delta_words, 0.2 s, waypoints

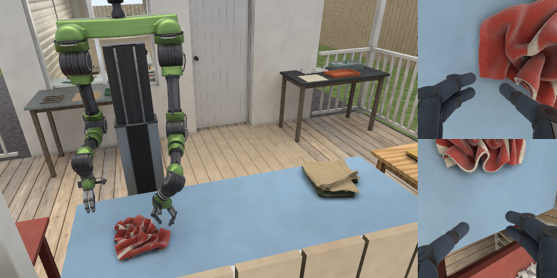R -585 911 1114, 12 87 -48, 21 -50 -84, 50, tips 0 -34 146, 12 33 147, -12 32 147. L -242 980 1084, 3 100 -3, -99 3 11, 32, tips 0 25 145, 12 -24 146, -12 -24 146. Base. Camera 1857, -2 45 89, 100 4 0

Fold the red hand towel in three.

R right 0 open 1t500500500i500500500m500500500 L left 12 down 11 near 13 tipaway 2 ccw 4 tipleft 1 close 2t500500500i500500500m500500500 B500500500
